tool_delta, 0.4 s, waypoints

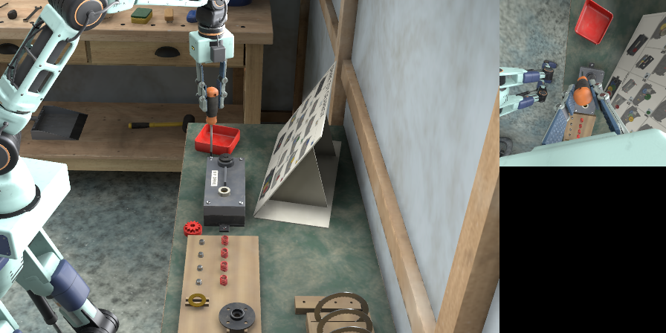R -76 807 1495, 0 100 -1, 90 1 43, 32. Base. Camera 1051, 1 56 83, 100 -3 0

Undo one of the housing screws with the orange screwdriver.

R498499500501501605468 B500500500
